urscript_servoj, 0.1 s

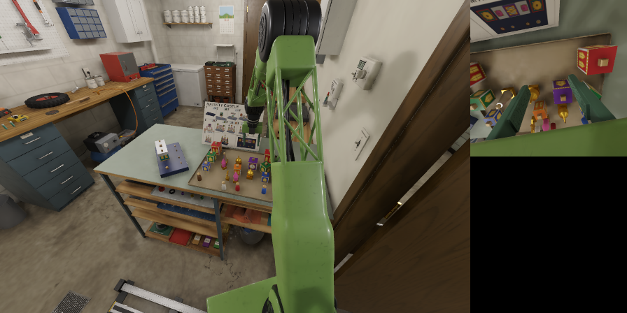R joints 10 35 103 0 42 12, 825 -132 125, 0 0 -100, -38 -93 0, 72. Torso joints 637. Base. Head -14 38. Camera 24 173 691, 77 -20 -61, -25 -97 0
servoj([0.1716, 0.6100, 1.7959, 0.0033, 0.7346, 0.2140])
rq_move(79)
set_torso([0.637])
set_base([0.000, 0.000, 0.0000])
set_head([-0.2504, 0.6606])

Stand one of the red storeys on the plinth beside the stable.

servoj([0.2377, 0.5987, 1.8151, 0.0038, 0.7265, 0.2086])
set_base([0.000, 0.000, -0.0003])
set_head([-0.2519, 0.6601])
